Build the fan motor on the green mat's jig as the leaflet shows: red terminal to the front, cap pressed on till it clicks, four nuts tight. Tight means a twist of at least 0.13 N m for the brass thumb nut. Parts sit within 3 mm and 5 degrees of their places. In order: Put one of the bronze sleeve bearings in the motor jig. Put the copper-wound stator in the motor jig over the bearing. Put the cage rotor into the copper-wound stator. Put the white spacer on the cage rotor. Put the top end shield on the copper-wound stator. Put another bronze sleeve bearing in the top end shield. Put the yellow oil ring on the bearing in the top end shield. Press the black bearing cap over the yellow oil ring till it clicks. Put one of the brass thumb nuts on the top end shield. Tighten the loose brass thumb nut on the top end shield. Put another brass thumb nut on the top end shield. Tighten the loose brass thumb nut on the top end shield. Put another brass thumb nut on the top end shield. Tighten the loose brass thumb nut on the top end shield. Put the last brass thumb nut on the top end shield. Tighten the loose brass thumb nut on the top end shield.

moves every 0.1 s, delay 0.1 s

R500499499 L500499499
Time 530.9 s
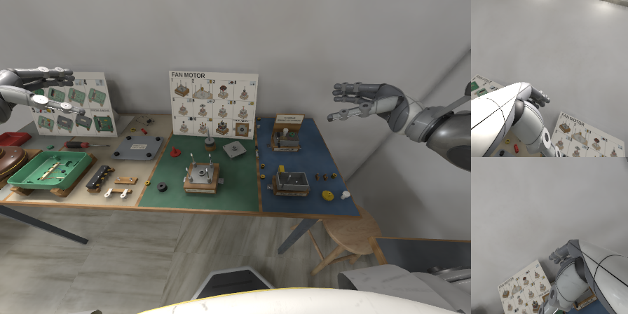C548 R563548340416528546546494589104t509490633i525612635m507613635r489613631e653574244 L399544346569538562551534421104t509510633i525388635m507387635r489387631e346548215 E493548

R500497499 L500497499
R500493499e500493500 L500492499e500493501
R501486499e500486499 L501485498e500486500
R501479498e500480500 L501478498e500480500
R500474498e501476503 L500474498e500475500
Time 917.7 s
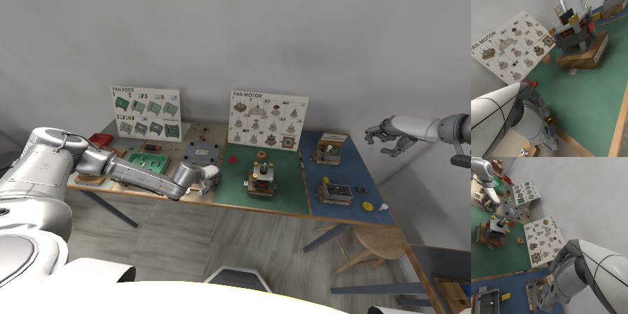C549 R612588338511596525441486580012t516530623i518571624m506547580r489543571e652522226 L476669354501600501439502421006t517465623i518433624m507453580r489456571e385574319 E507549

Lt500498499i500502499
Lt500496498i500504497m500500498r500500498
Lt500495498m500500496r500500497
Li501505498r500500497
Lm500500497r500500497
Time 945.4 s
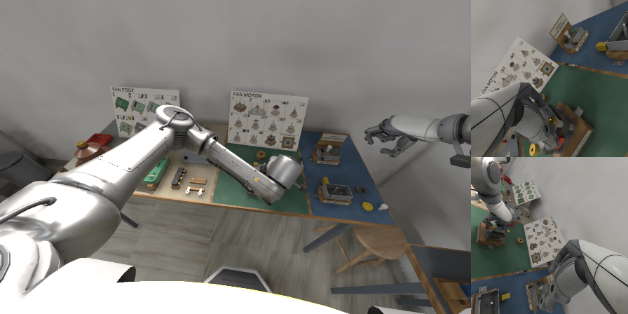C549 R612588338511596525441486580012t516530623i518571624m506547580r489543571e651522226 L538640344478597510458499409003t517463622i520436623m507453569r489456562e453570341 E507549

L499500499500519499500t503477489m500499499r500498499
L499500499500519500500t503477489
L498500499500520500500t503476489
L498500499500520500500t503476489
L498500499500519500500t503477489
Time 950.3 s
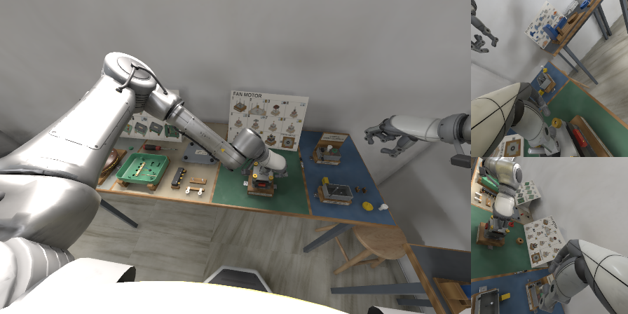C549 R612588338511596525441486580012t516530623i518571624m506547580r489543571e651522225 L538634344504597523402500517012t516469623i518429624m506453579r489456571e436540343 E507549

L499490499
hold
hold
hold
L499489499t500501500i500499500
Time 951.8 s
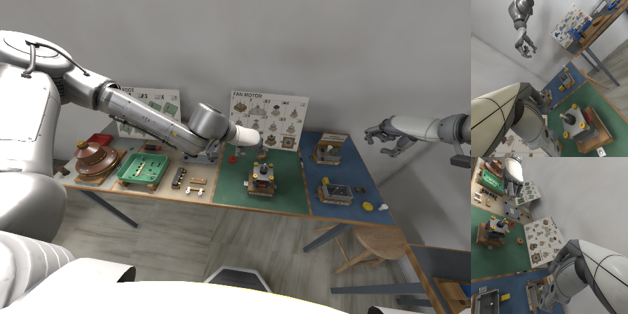C549 R612588338511596525441485580012t516530623i518571624m506547580r489543571e652522225 L510608349515595528402517495021t515475623i517423624m506453580r489456571e396532329 E507549

L446494507501490496500
L446493507500490499500
L446493508500490501500
L447493507500489501500
L447493507500489501500
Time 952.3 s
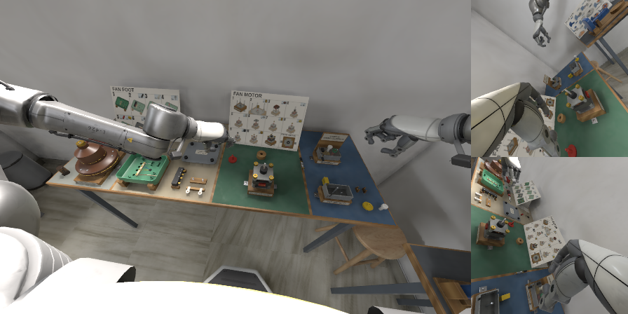C549 R612588338511596525441485580012t516530623i518571624m506547580r489543571e652522225 L482603353512594532405520477021t515475623i517423624m506453580r489456571e372530310 E507549

L447493507500489502500
L448493508500489502500
L448492508498489503500
L448492508497489503500
L448492508497489503500e490480468
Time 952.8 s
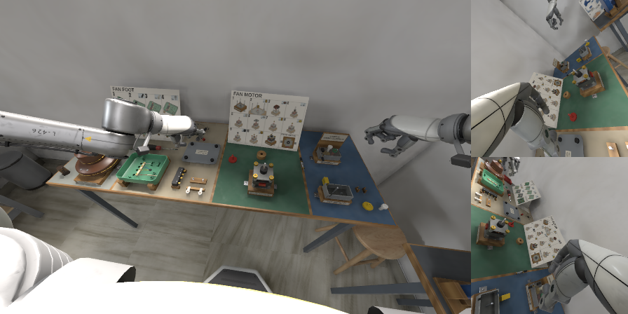C549 R612588338511596525441486580012t516530623i518571624m506547580r489543571e652522226 L455600358503595531411516458021t515475623i517423624m506453580r489456571e361523290 E507549

L448492508497489502500e491484469
L448491508497489501500
L448492508498489501500
L455493506499491500500
L465495505500493500500
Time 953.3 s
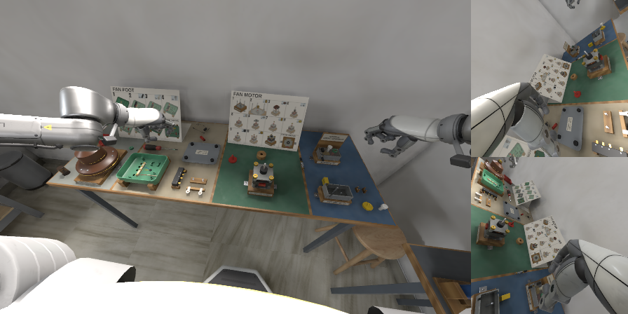C549 R613588338511596525441486580012t516530623i518571624m506547580r489543571e652522226 L428596362497596527420514442021t515475623i517423624m506453580r489456571e355519273 E507549

L477496503500495500500
L486497502
L493498500
L498499499500499501500
L500499499
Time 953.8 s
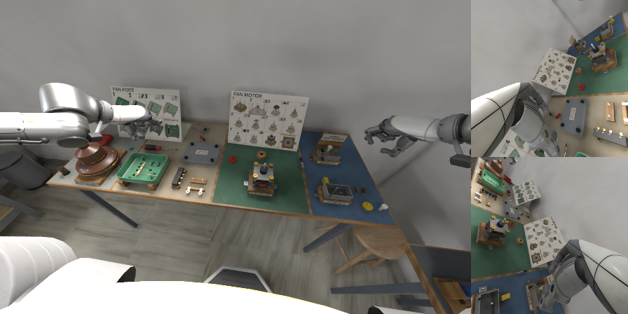C549 R613588338511596525441486580012t516530623i518571624m506547580r489543571e652522226 L421596363496596527423514438021t515475623i517423624m506453580r489456571e354519268 E507549

hold
hold
hold
hold
hold
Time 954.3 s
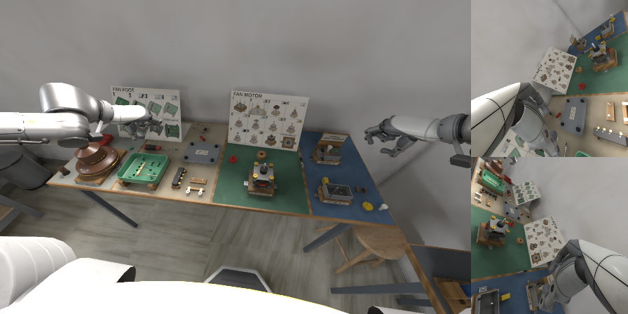C549 R613588338511596525441486580012t516530623i518571624m506547580r489543571e652522226 L421596363495596527423514438021t515475623i517423624m506453580r489456571e354519269 E507549

hold
L500499499
hold
hold
hold
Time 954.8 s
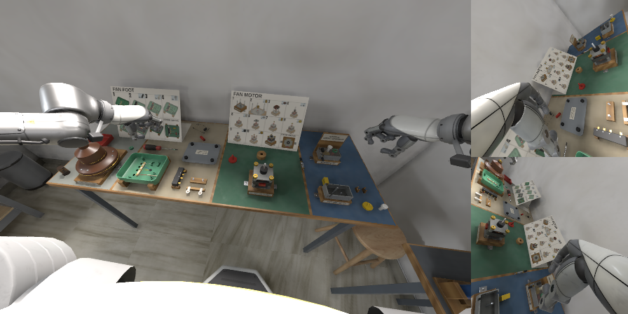C549 R613588338511596525441486580012t516530623i518571624m506547580r489543571e652522226 L421596363495596527423514438021t515475623i517423624m506453580r489456571e354519269 E507549

done
